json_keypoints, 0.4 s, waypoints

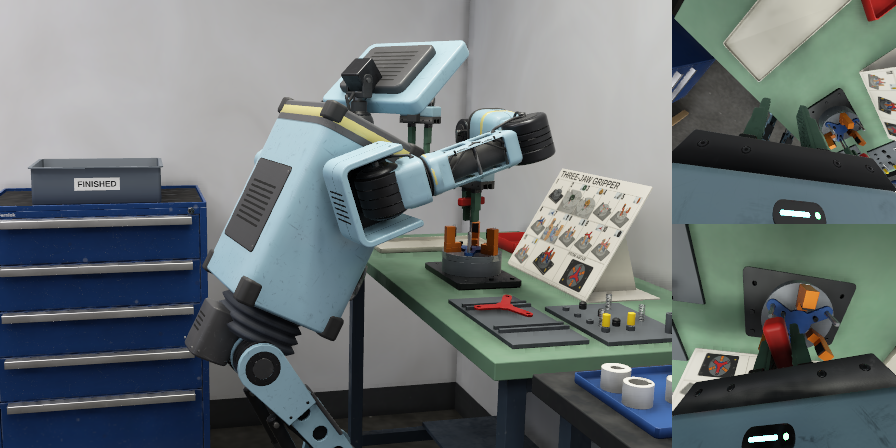R 429 16 165, 1 0 -100, -22 97 0, 17. L 455 359 307, 0 0 -100, 49 -87 0, 38. Base. Camera -628 -1768 487, 36 92 -17, 93 -36 1
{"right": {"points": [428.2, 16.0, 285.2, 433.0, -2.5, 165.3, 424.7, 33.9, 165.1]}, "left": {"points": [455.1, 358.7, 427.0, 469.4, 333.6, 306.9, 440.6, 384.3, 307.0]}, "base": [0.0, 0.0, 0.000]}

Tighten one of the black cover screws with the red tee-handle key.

{"right": {"points": [429.9, 16.8, 283.1, 424.2, 8.6, 163.1, 437.0, 24.0, 163.1]}, "left": {"points": [455.5, 358.8, 426.4, 469.7, 333.7, 306.4, 440.9, 384.4, 306.5]}, "base": [-0.1, 0.1, 0.000]}
